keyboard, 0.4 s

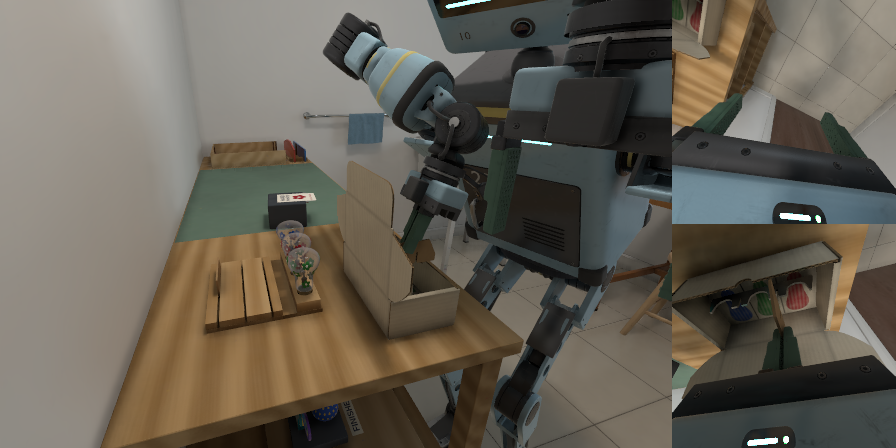R 125 250 514, -36 93 -10, 30 1 -95, 2. L 176 107 222, 0 100 0, 55 0 -84, 110. Base. Camera 375, 0 38 93, 100 0 0

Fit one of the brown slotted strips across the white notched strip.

R> a10 f41 w1 z2
